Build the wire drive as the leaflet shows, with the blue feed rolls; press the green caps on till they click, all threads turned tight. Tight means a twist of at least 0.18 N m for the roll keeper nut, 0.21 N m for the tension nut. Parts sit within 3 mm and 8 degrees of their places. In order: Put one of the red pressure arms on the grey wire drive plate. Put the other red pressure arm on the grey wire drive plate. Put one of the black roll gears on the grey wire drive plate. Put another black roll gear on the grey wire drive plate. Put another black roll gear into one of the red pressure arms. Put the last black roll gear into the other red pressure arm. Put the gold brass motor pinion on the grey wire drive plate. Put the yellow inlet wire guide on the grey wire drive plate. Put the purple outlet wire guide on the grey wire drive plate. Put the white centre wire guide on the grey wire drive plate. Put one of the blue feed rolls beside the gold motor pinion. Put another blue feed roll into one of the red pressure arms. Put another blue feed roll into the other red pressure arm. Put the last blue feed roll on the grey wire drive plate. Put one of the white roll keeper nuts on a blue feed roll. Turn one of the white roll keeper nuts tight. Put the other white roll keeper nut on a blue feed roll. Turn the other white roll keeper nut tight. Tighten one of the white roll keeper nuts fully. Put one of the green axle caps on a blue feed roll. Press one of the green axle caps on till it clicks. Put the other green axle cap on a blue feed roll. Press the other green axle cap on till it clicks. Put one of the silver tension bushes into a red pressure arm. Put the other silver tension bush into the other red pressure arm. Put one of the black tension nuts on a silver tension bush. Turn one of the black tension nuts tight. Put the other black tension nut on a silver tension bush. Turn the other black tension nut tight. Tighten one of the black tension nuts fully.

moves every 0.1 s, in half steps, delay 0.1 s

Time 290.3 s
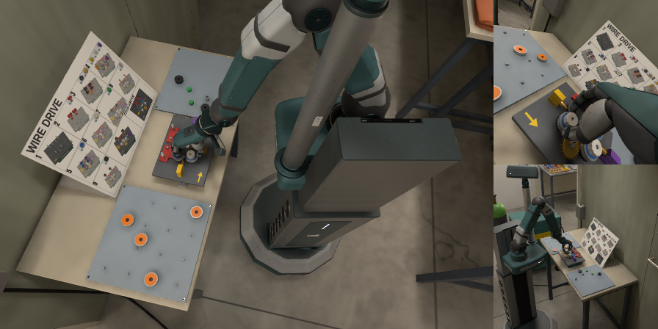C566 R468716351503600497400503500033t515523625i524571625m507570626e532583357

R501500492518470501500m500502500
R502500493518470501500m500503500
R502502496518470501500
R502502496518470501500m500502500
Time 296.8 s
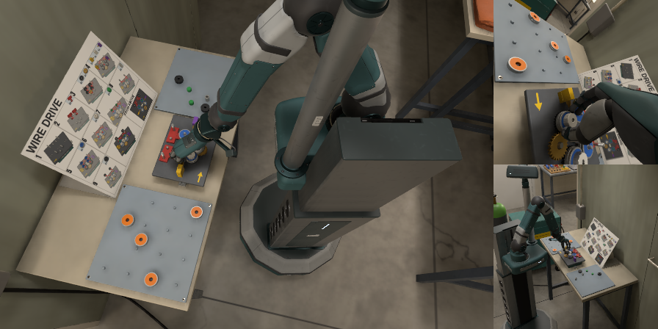C566 R468716350497597522407505463035t515523624i524571625m506574626e532583355

hold
Ri500495500m500494500
Rt500504500i500495500m500494500
Rt500499500i500501500m500494500
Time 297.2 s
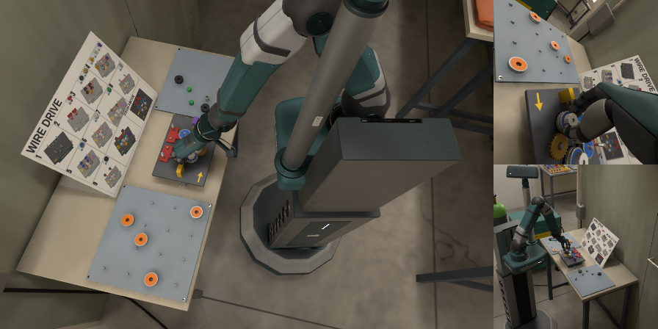C566 R468717350497597522407506463027t515526624i524568625m506569626e532583355

Ri500501500m500494500
Rt501504499i500497499m500498499
Rt501510498i499494499m500496498
Rt501511498i499494499m500495497
Rt501510498i499494499
Rt501511497m500493497
Rt501512497i499494499m500492497
Rt501513497i499493499
Rt501514496i499493498m500491496
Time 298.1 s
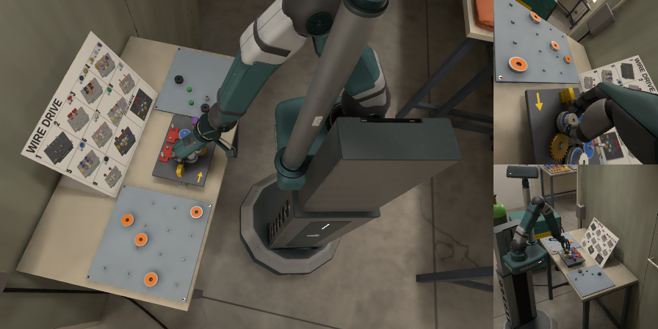C566 R468717350497597522407505463023t515528624i523565625m506567626e532583355

Rt502515496
Rt502516495i499493498m500490496
Rt502517495
Rt502518495m499489496
Rt502519494i499493498
Rt502520494i499492498m499488495
Rt502521493
Rt502522493i499491498m500487495
Rt503523492i499489497m500493497
Rt503524491
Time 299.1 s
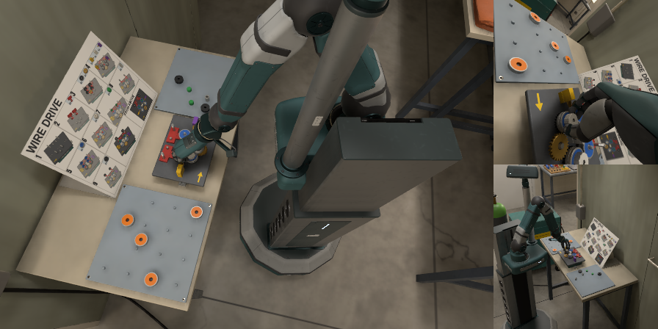C566 R468717350497597522407505463019t514529624i523564625m506562624e532583355

R500502503499502498500t503525491i499488496m500493497
R500502503495510497500t503526491m500492497
R498502504491516495500t503526490
R498502504488520494500t503527489i498487495m500491496
R498502504486522496500t504528489m500490496
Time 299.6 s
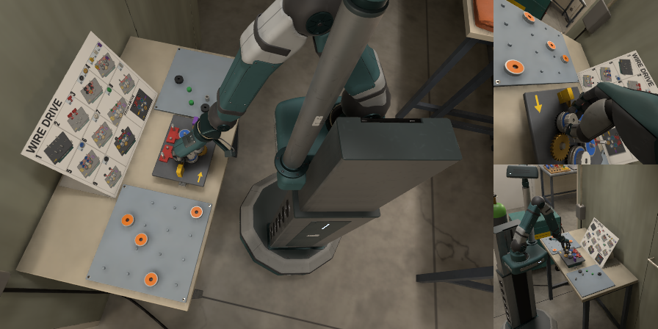C566 R468717350500598518405505469019t514529624i524564625m506563624e532583356

R498500504486524496500
R498500507486524496500t505529488i498486495m499488495
R498500507486524498500
R498500507486524498500t506531487i498485495m499487495
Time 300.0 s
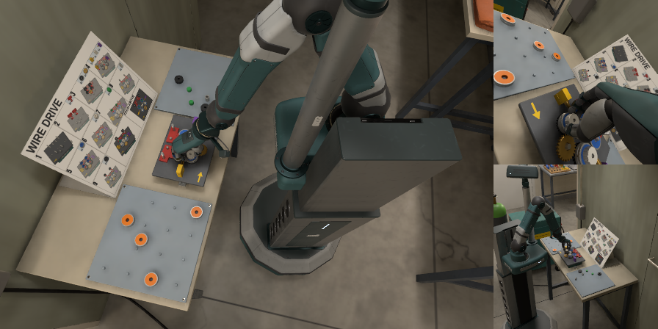C566 R468717350504600508402506484018t513530624i524564625m506563624e532583356

R498500507486524498500
R499500506486524498500
R499502506484524500500
R501502507486524501500t509531487
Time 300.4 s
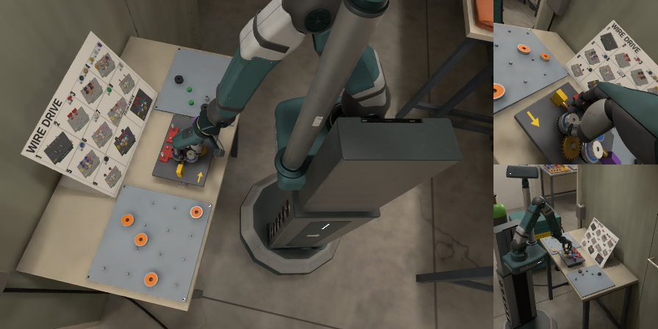C566 R468717350505600495400506503017t511530624i525563625m505563624e532583357

R501502507486524501500i497491497m500487495
R501504507486524501500
R502504506486522501500t511532486
R502504506487520500500
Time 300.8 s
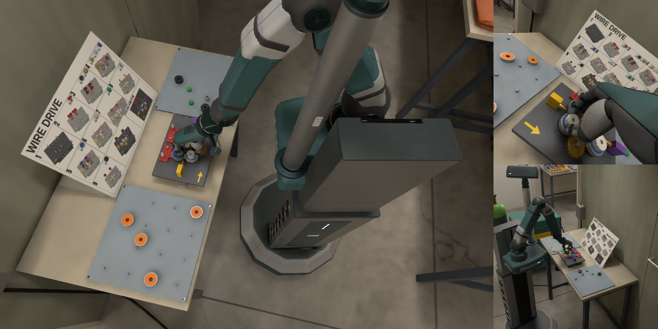C566 R468716350502599485402505518016t510530624i524560624m506563624e532583358

R501504504492514499500
Rt513532487i498489496m499486495
hold
Rt514532486
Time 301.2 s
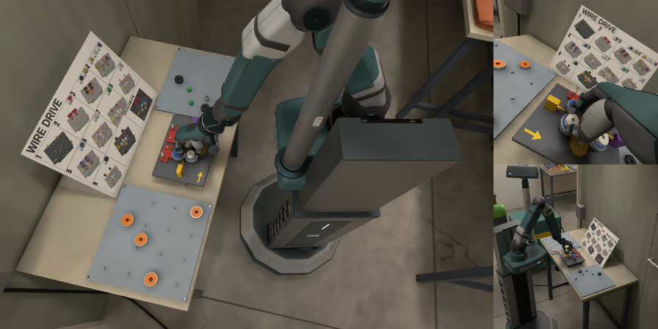C566 R468716350499597478404505528016t509531623i523560625m507564624e532583358

hold
hold
Rt515532486
hold
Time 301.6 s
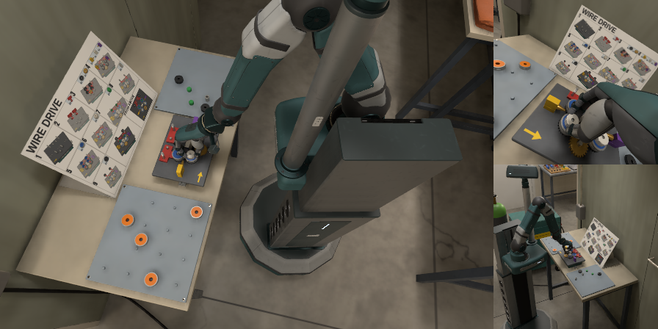C566 R468716350499597478404505528016t510530624i524560625m507563624e532583358

hold
Rt512525491i498492497m499490497
Rt504509498i499497499m500496499
Rt499499500i500501500m500501500
Rt499497500i500503500m500503500
Rt500496500i500505500m500506501
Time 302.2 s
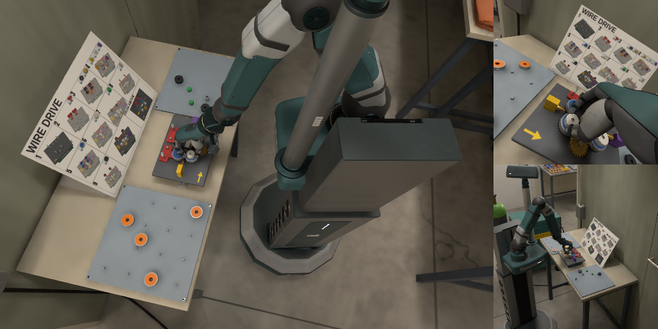C566 R468716351499597477404505529018t511529624i524561625m507563623e532583358

Rt503493500i500509500m500510502
R503504500t504494500m500512502
Rt504497501m499513503
Rt502500500
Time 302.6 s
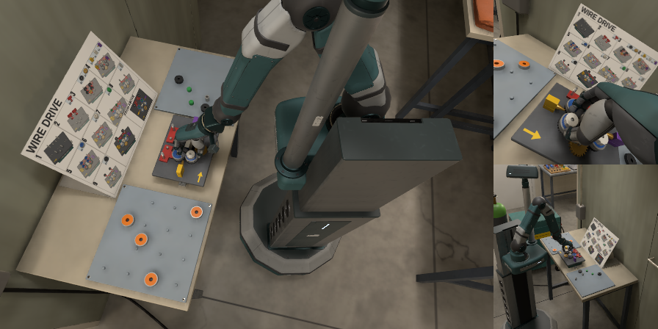C566 R468716351499597477405506529031t513522624i524569625m507568623e532583358

Rm500504502
Rm500504502
hold
Rm500504502
R499502498502498499500
